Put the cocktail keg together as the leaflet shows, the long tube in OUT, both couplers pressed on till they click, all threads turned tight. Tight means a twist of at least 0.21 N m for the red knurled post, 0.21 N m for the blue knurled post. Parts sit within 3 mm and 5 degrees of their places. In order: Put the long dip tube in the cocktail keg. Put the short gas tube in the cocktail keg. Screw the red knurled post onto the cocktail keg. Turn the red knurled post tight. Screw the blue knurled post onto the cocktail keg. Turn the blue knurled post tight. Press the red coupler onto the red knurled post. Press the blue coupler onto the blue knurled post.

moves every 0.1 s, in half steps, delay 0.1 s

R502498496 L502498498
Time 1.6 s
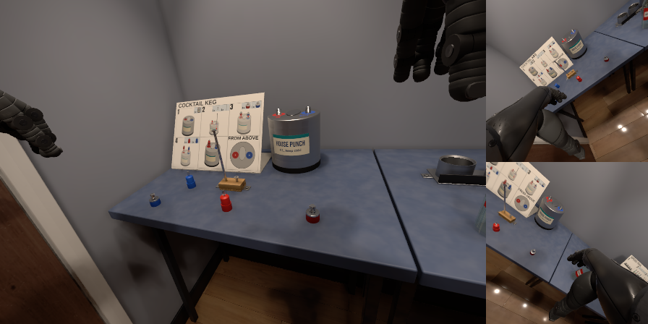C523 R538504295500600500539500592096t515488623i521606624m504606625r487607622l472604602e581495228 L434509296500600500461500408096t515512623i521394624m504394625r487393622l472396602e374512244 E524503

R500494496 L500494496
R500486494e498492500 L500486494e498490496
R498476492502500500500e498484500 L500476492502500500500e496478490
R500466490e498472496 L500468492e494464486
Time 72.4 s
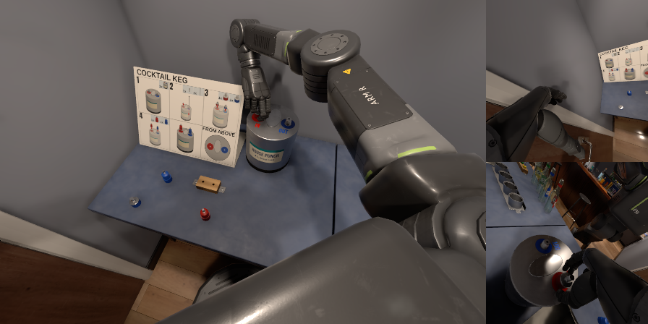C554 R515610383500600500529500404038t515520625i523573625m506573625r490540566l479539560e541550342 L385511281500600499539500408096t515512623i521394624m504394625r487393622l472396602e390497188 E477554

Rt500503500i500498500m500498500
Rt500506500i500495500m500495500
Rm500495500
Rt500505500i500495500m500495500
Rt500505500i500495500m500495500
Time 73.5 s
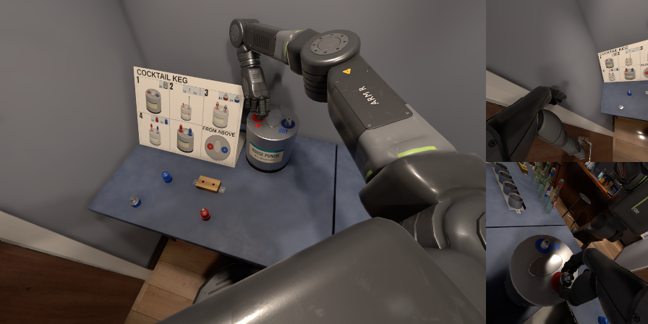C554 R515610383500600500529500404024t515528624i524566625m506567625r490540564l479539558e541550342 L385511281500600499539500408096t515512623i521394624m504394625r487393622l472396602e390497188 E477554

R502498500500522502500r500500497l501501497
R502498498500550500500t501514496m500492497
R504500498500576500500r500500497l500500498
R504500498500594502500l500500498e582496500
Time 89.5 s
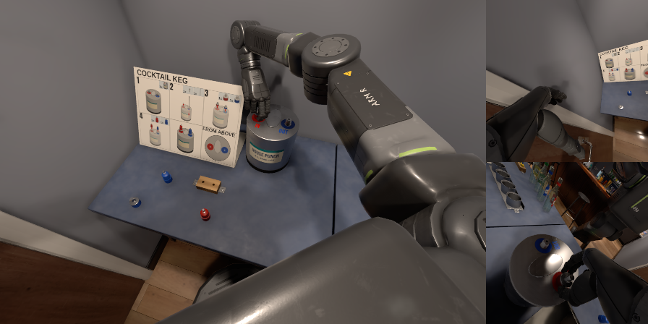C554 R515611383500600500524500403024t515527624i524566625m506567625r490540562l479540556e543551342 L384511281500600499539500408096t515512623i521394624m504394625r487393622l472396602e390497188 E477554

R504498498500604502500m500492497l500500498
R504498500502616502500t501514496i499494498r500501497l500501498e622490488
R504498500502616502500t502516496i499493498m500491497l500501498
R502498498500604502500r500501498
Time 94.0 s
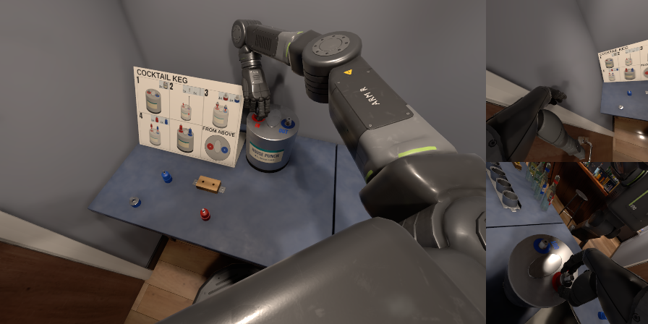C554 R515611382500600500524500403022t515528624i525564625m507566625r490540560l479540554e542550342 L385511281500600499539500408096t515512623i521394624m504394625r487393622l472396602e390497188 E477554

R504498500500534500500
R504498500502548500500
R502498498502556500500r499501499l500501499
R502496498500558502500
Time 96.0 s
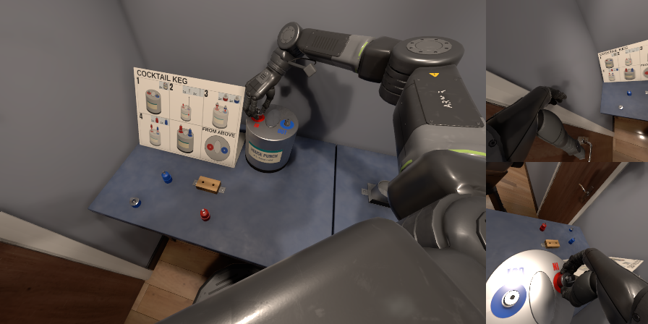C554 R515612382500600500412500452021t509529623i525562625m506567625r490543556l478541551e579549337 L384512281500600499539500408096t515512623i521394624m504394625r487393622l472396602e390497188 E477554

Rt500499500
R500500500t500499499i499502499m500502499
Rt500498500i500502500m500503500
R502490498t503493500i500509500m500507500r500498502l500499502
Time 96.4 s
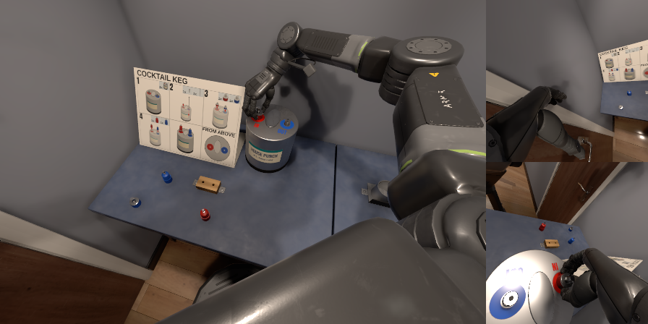C554 R515611383499600500412500452026t507526623i525565625m506569625r490543556l478541551e579549337 L384512281500600499539500408096t515512623i521394624m504394625r487393622l472396602e390497188 E477554

R502468498t505490501i500513500m500508500r500497504l500499503
R502450498t506493501i498510500m500505500r500498507l501497504
R500442500500502500500i498504500m500501500l501499505
R502454498t503500500r500500504
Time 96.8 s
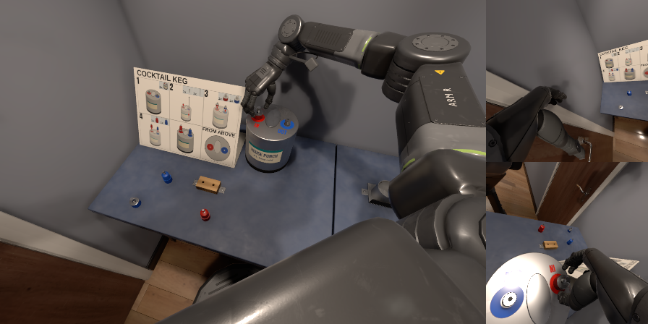C554 R515606382499600500412500452044t512518624i525577625m506577625r490540560l478540554e580547336 L384512281500600499539500408096t515512623i521394624m504394625r487393622l472396602e390497188 E477554

R500470498i500499500r500500502l500500503
Rr500500502
R500496500r500500502l500500502
hold
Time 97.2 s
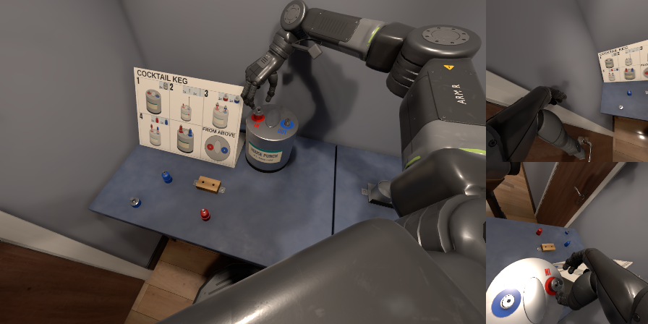C554 R515600382500600500412500453044t515518624i524576625m506576625r490540565l478539558e580545336 L384512281500600499539500408096t515512623i521394624m504394625r487393622l472396602e390497188 E477554

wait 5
R500498500
hold
hold
R500498498
hold
R494492496
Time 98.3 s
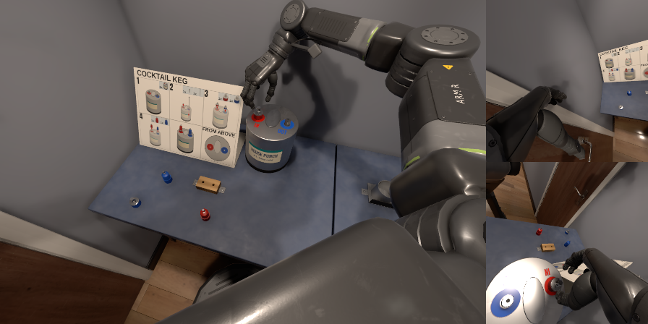C554 R514600382500600500412500453044t515518624i524576625m506576625r490540566l478539559e580545336 L384512281500600499539500408096t515512623i521394624m504394625r487393622l472396602e390497188 E477554

R484482493
R459474482502504498500
R437474471502506498500e486480505
R418484460500506500500e478478507
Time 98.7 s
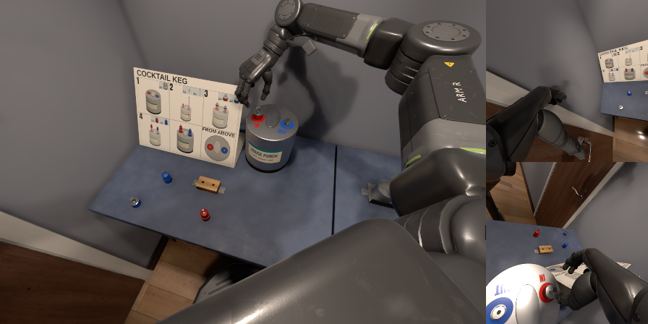C554 R509596380500600501411501455044t515518624i524576625m506576625r490540566l478539559e579544336 L384512281500600499539500408096t515512623i521394624m504394625r487393622l472396602e390497188 E477554

R410496454500506500500
R406506452500508500500
R406516452500508502500
R408522454500508502500e457500514
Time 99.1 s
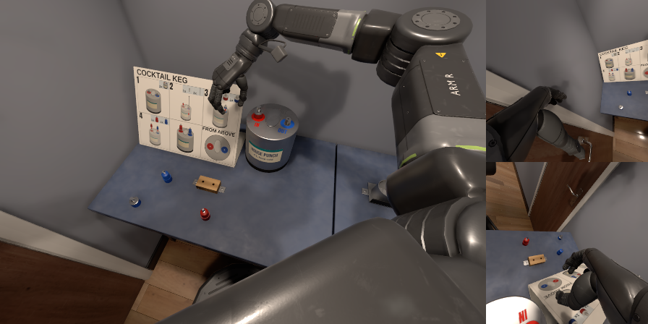C554 R490595370501600500409501459044t515518624i524576625m506576625r490540566l478539559e574540338 L385511281500600499539500408096t515512623i521394624m504394625r487393622l472396602e390497188 E477554

R408524454500506502500e453496512
R410526452500506500500e445496513
R410530452500508500500e444502511
R412532454500508502500e436504511
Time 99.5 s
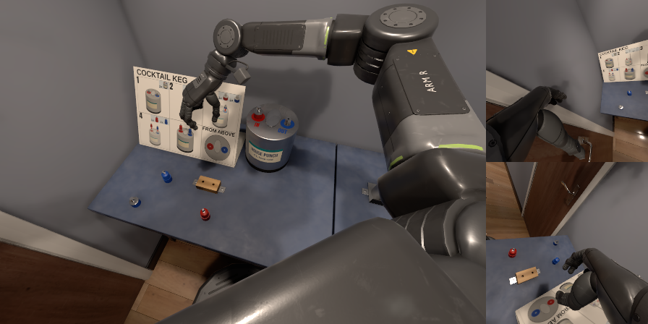C554 R471601360501600500407501464044t515518624i524576625m506576625r490540566l478539559e563540341 L384511281500600499539500408096t515512623i521394624m504394625r487393622l472396602e390497188 E477554

R412534454500506502500e436506507
R414538454500506502500e428506505
R414540456502508502500
R414542456502508502500
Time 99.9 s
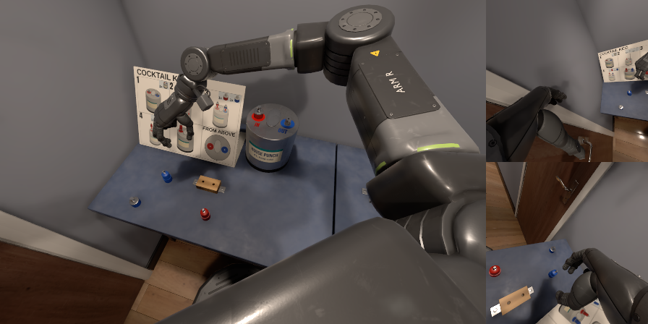C554 R453609349501600500405501469044t515518624i524576625m506576625r490540566l478539559e549541342 L385511281500600499539500408096t515512623i521394624m504394625r487393622l472396602e390497188 E477554

R416544456500508500500
R418544458500506500500e415514488
R418546458500506502500
R420550460502508502500
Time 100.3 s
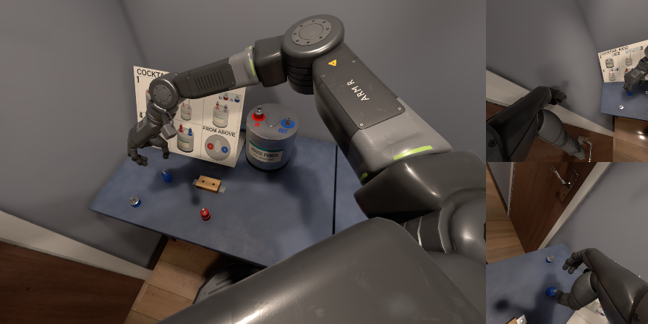C554 R435618340501600500404501473044t515518624i524576625m506576625r490540566l478539559e532543340 L385510281500600499539500408096t515512623i521394624m504394625r487393622l472396602e391496188 E477554

R420552460502508502500
R424558461502506502500
R426562463500506502500e426562463
R437566469500506500500e440580461
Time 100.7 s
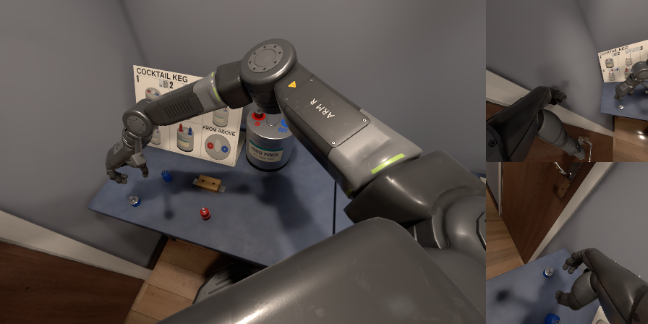C554 R418630331500600500402501478044t515518624i524576625m506576625r490540566l478539559e515550334 L385510281500600499539500408096t515512623i521394624m504394625r487393622l472396602e391496188 E477554

R449566476502506500500e452584458
R471556485502506502500e471568469
R488532495e485540481
R498518498e494526490
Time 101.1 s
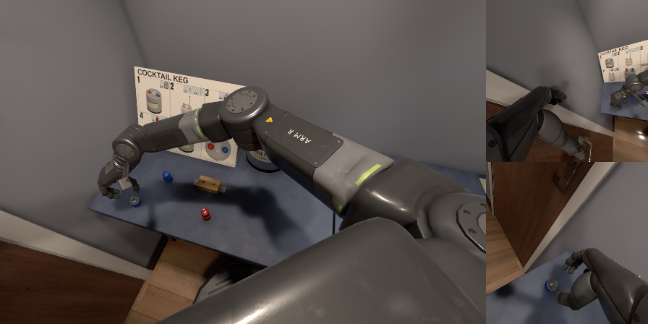C554 R409643326500600500402501482044t515518624i524576625m506576625r490540566l478539559e505567326 L385511281500600499539500408096t515512623i521394624m504394625r487393622l472396602e391497188 E477554

R502506500500500500500e496516494
R502502500
hold
hold
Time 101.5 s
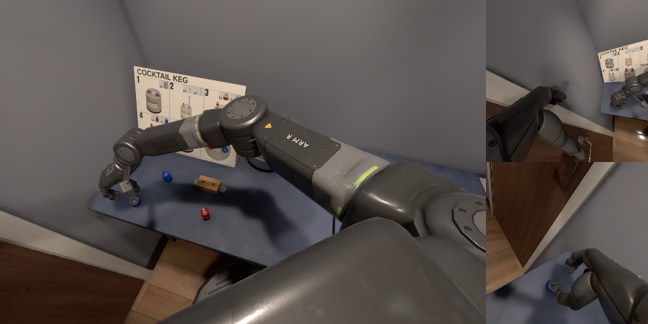C554 R409645326501600500402501482044t515518624i524576625m506576625r490540566l478539559e505570325 L385511281500600499539500408096t515512623i521394624m504394625r487393622l472396602e391497188 E477554

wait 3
R504496500
hold
R504496500
hold
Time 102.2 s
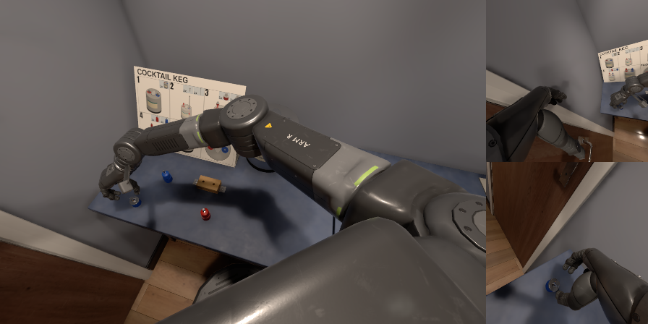C554 R409645326500600500402501482044t515518624i524576625m506576625r490540566l478539559e505570325 L385511281500600499539500408096t515512623i521394624m504394625r487393622l472396602e391497188 E477554

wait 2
R502506500
R502516500t500506500i500497500m500497500r500500499
R502532500t500502500i500498500m500498500r500499500e497540482
R502544500500500502500t500505500i500498500m500497500r500500499e497554476
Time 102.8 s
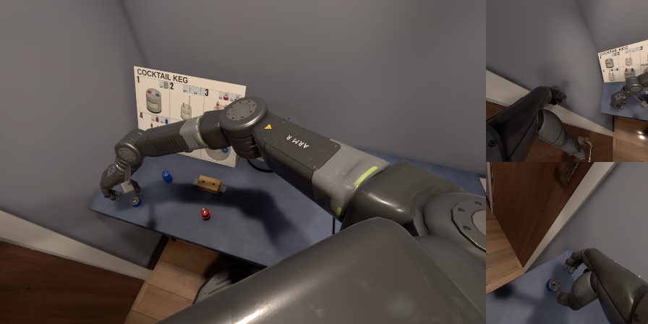C554 R409647327501600500402501482042t515519624i524576625m506575625r490540566l478539559e505571324 L385511281500600499539500408096t515512623i521394624m504394625r487393622l472396602e391497188 E477554

R504550498t500499500m500499500r500500501e495554472
R502544500e491544470
R502532500m500501500e491532476
R502518500e493520484
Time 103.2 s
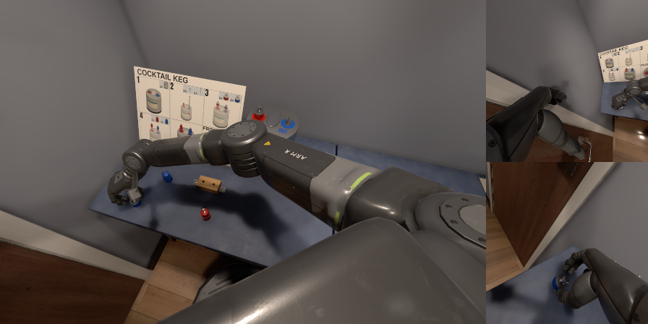C554 R409656327500600500402500482038t515521624i524574625m506573625r490540566l478539559e504582319 L385511281500600499539500408096t515512623i521394624m504394625r487393622l472396602e391497188 E477554

R502506500
hold
hold
Rt500504500i500496500m500495500
hold
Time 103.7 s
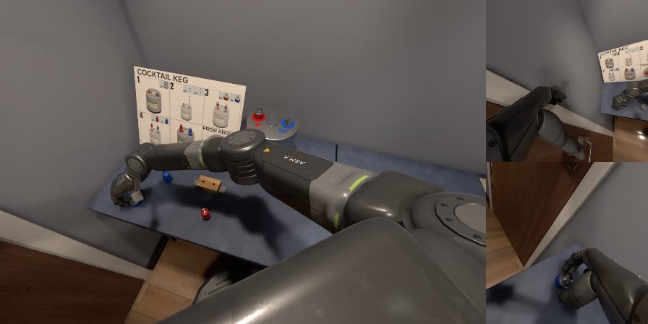C554 R409659327500600500402500482039t515520624i524574625m506574625r490540567l478539560e504585317 L385511281500600500539500408096t515512623i521394624m504394625r487393622l472396602e391497188 E477554

Rt500504500i500496500m500495500
Rt500504500i500496500m500495500
Ri500496500m500495500
Rt500504500i500496500m500495500
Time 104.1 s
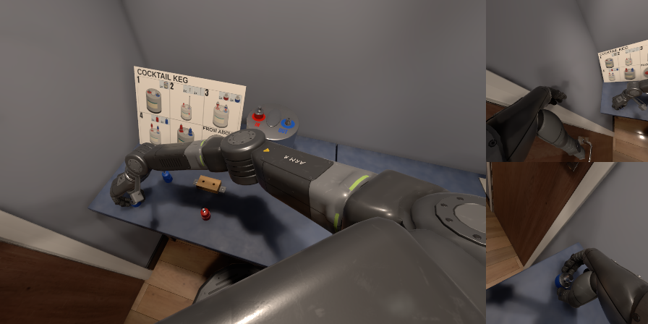C554 R409659327500600500402500482029t515524624i524569625m506568625r490540567l478539560e504585317 L385511281500600499539500408096t515512623i521394624m504394625r487393622l472396602e391497188 E477554

Rt500499500i500496500m500501500
Rt500505499i499499500m500498499r500500499
Rt501512497i499497499m500495498r500500497l501500498
Rt501515496i499496498m500493497
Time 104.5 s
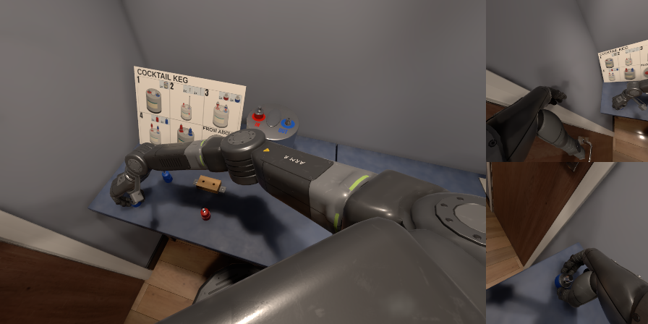C554 R409659327500600500402500482027t515524624i524566626m506566625r490540566l478539560e504585318 L385511281500600499539500408096t515512623i521394624m504394625r487393622l472396602e391497188 E477554

R504492500t501513497i499494498m500494498r500500497l501500497
R506482500500498500500t501513497i499493498m500493498r500500497
R518464507500492500500r500500497l501500498
R535446516500484500500r500500497l500500498
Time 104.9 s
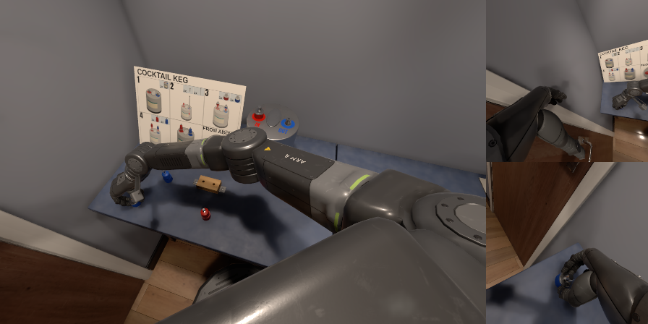C554 R409658327500600500402500482024t515527624i523567625m506565625r490540563l479539556e505584319 L385511281500600499539500408096t515512623i521394624m504394625r487393622l472396602e391497188 E477554

R555432525500474500500t501514496i499492498m500492497r500500497l500500498
R571426529500466500500t501515496l500500498
R584426532500462500500r500501497l500501498
R588428534498460500500l500501498e564470537
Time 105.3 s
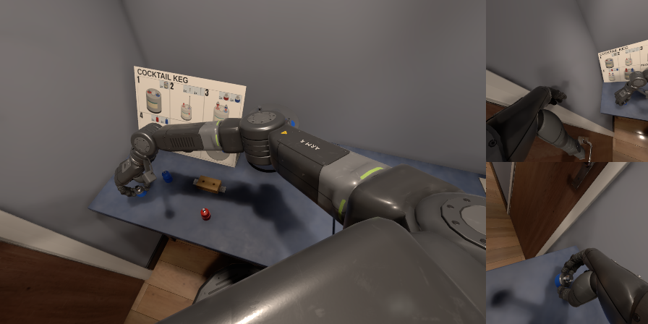C554 R419645332500600501406500465024t515527624i523566625m507565625r490540559l479539554e515579328 L385511281500600500539500408096t515512623i521394624m504394625r487393622l472396602e391497188 E477554

R590432532498460498500e561466531
R592432532498460498500e557468527
R596436532498460498500m499492497r499501499l500501499e557472521
R597440530498460500500e553472520
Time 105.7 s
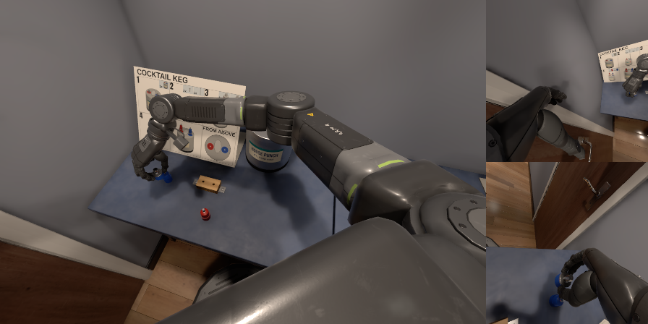C554 R437631339500600501419500441024t515527624i523566625m507565625r490541557l479540552e528573335 L385511281500600499539500408096t515512623i521394624m504394625r487393622l472396602e391497188 E477554

R600440531500460500500e551468518
R599446529500460498500r500502499
R600446531498460498500
R599448529498460498500
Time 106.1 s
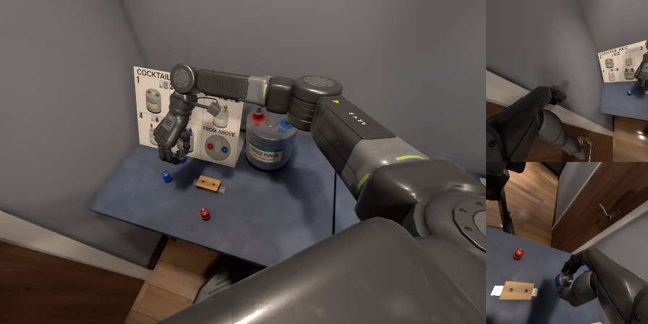C554 R456619347499600501439501421024t515527624i523566625m506565625r490542556l478541551e540567339 L385511281500600499539500408096t515512623i521394624m504394625r487393622l472396602e391497188 E477554

R602450531498460500500
R603452529498460500500e542468506
R605454529500460498500
R605456529500460498500
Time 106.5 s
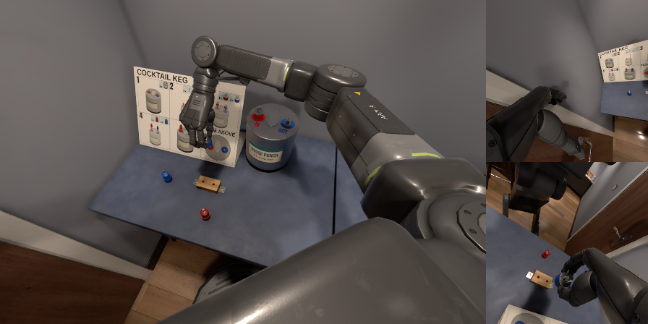C554 R477609354499600500464500407024t515527624i523566625m506565625r490543556l478541551e549562341 L384511281500600499539500408096t515512623i521394624m504394625r487393622l472396602e390497188 E477554

R605458529500460498500e538472500
R607462529500460498500e540454500
R610462531500460498500e538440500
R610466531498460498500e540436494
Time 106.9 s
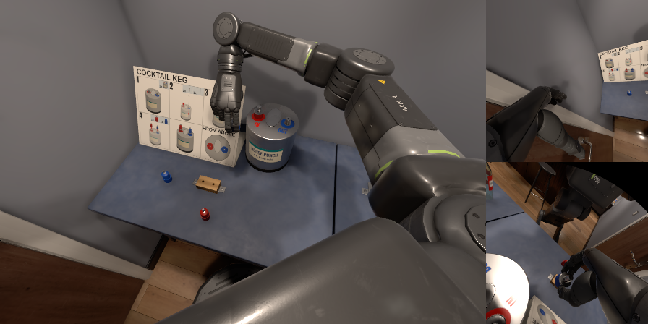C554 R498601361499600501492501400024t515527624i523566625m506565625r490543556l478541551e558555342 L385511281500600499539500408096t515512623i521394624m504394625r487393622l472396602e390497188 E477554

R607470529498460498500e536436490
R609476529500460500500t500515496e536440490
R607486529500460500500e535450486
R603500529500462498500e526458489
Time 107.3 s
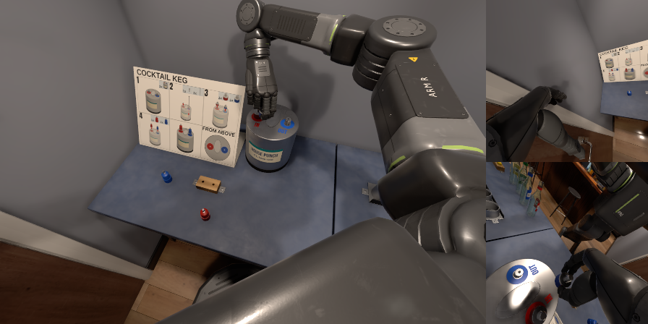C554 R520595368499600501521501402024t515527624i523566625m506565625r490543556l478541551e566542340 L384511281500600499539500408096t515512623i521394624m504394625r487393622l472396602e390497188 E477554

R585518524500468498500e518476493
R561536517500478498500e512498497
R533542511500488498500e504510500
R512534503
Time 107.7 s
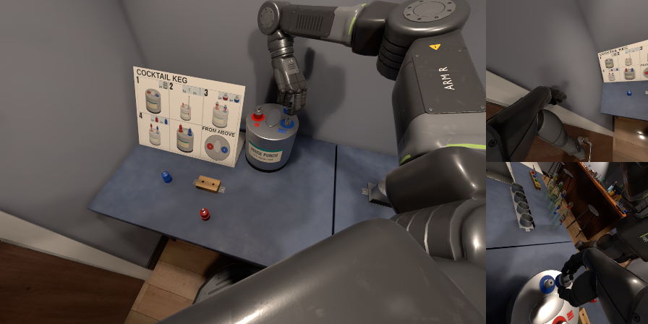C554 R537599374499600500542500409024t515527624i523566625m506565625r490543556l478541551e571537339 L385511281500600499539500408096t515512623i521394624m504394625r487393622l472396602e390497188 E477554

R502520500500498500500
hold
hold
hold
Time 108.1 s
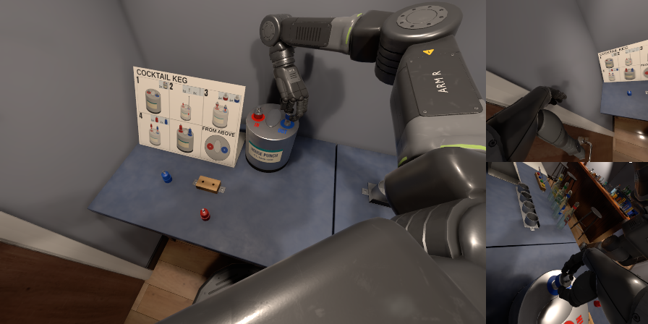C554 R538604374500600500544500410024t515527624i523566625m506565625r490543556l478541551e571539339 L384511281500600499539500408096t515512623i521394624m504394625r487393622l472396602e390497188 E477554

hold
hold
R500500498
hold
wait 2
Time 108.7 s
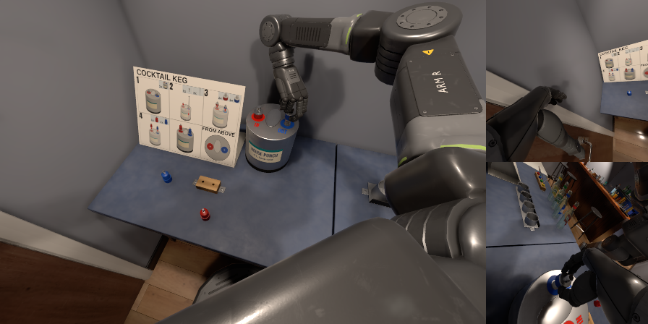C554 R538604374500600500544500410024t515527624i523566625m506565625r490543556l478541551e571539339 L384511281500600499539500408096t515512623i521394624m504394625r487393622l472396602e390497188 E477554

R498500500
R498504500
R498510500
R498514500500500498500
R498516500
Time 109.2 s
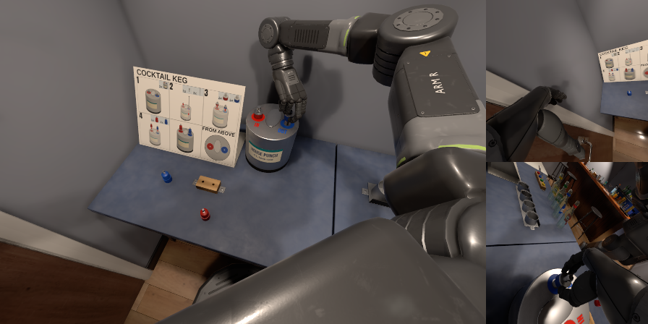C554 R538606374500600500544500410024t515527624i523566625m506565625r490543556l478541551e570540339 L384511281500600499539500408096t515512623i521394624m504394625r487393622l472396602e390497188 E477554

R500516500
R502512500
R502506498
R500502498
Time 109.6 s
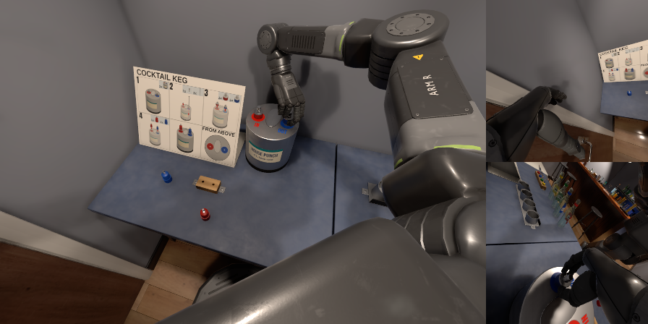C554 R538609374501600500544499410024t515527624i523566625m506565625r490543556l478541551e569542340 L384511281500600499539500408096t515512623i521394624m504394625r487393622l472396602e390497188 E477554

hold
hold
R500500500500528500500
R500500500502560500500e514506497
R502502500502590502500
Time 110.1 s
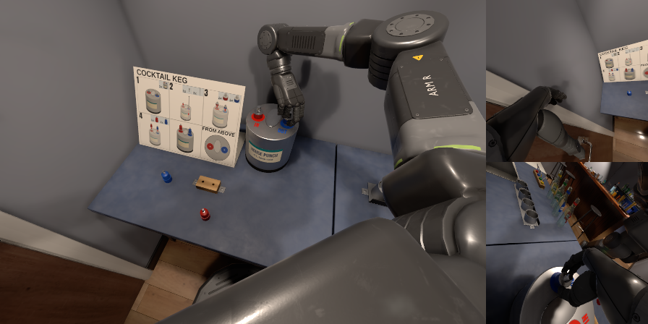C554 R537609374501600500538500407024t515527624i523566625m506565625r490543556l478541551e570542340 L384511281500600499539500408096t515512623i521394624m504394625r487393622l472396602e390497188 E477554

R502500500502610502500e555510483
R502500500500618502500
R502500500500620502500e586502460
R502500500500622502500
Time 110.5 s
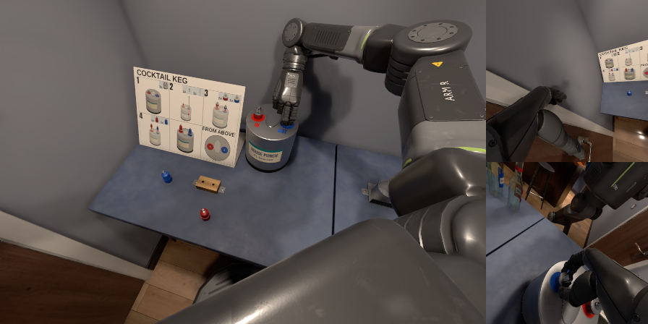C554 R537610375501600501466501406023t514527624i524566625m506565625r490543556l478541551e580544336 L384511281500600499539500408096t515512623i521394624m504394625r487393622l472396602e390497188 E477554

R502500500500622500500e599496435
R502500500502620500500
R502500500502618502500e587490424
R502500498502606502500
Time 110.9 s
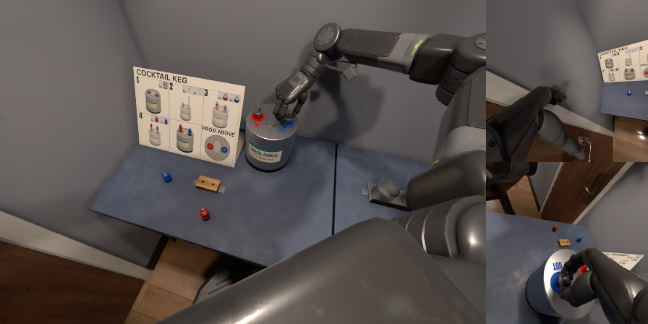C554 R537610375502600500406501465023t514527624i524566625m506565625r490543556l478541551e599543325 L385511281500600499539500408096t515512623i521394624m504394625r487393622l472396602e390497188 E477554

R502500498502590502500
R502502500502582500500
R500502500500574500500
R500500498500570500500
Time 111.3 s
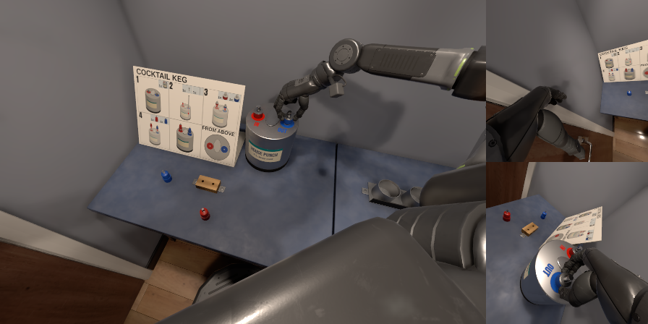C554 R538609375501600500406501533023t513527624i524566625m506565625r490543556l478541551e611542314 L385510281500600500539500408096t515512623i521394624m504394625r487393622l472396602e390497188 E477554

R500502498500570500500t503514496e515510483
R500502498500570500500
R500502498500572498500e502518500 Le500498498
R500500500502576498500
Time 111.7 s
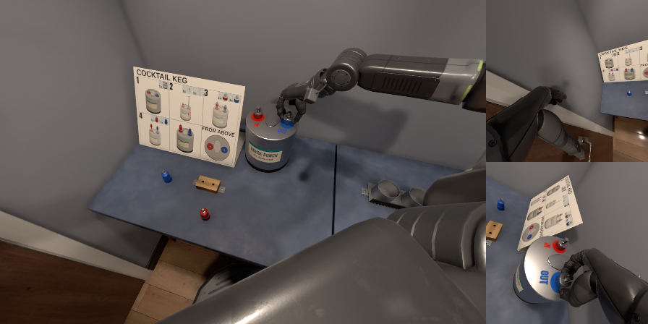C554 R538610375500600500433500575023t513527624i524566625m506565625r490543556l478541551e614544310 L384511281500600500539500408096t515512623i521394624m504394625r487393622l472396602e390497188 E477554

R500500498502582498500
R500500498500592500500
R500500500500600500500
R498500500500610498500e429486573
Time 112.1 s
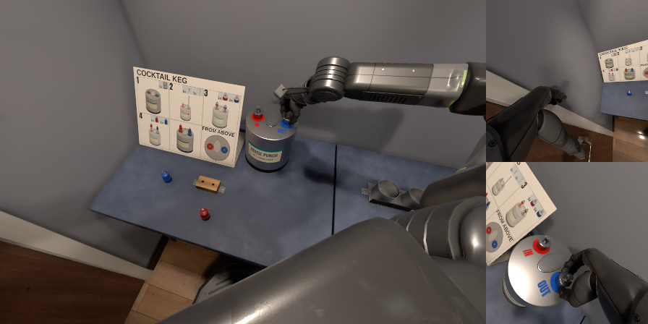C554 R538610375500600500486500599023t514527624i524566625m506565625r490543556l478541551e611545315 L384511281500600500539500408096t515512623i521394624m504394625r487393622l472396602e390497188 E477554

R498500500500618498500t503514496
R498500500500622498500e403492577
R498500500498622498500
R498500500498622498500e410502554
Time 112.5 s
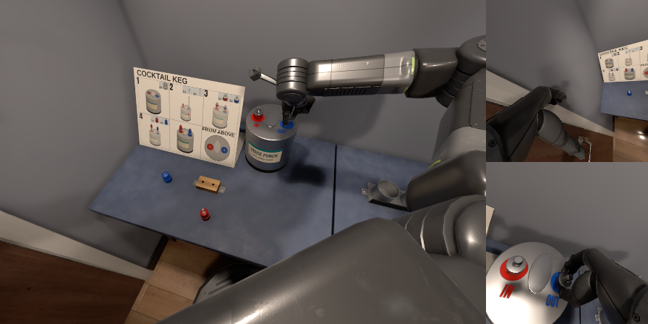C554 R538610375499600501563500578024t514527624i523566625m506565625r490543556l478541551e595544329 L384511281500600500539500408096t515512623i521394624m504394625r487393622l472396602e390497188 E477554

R498500498498618498500e412480544
R498500498498602498500e423462532
R498500500498578498500e443472521
R498498500498546500500
